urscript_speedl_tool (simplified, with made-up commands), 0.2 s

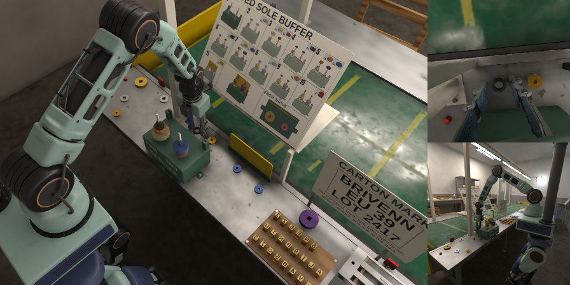R -59 1036 781, 4 100 6, 82 0 -57, 43. Base. Camera 1060, 0 82 57, 100 0 0

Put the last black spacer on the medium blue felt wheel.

speedl(in_tool([0.000, 0.000, 0.000, 0.00, 0.00, 0.00]), a=5)
rq_move(223)
set_base([0.000, 0.000, 0.00])
